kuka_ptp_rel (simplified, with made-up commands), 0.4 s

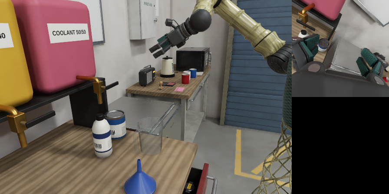R joints 145 38 47 117 68 90 94, 758 -295 1402, 62 -61 -50, -57 -78 25, 112. Torso joints 768. Camera 1057 621 1496, -24 -91 -33, -96 26 -3

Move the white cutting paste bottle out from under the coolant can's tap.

PTP_REL {A1 -9.39, A2 -4.31, A3 -0.03, A4 -5.44, A5 -3.49, A6 -5.07, A7 7.49}
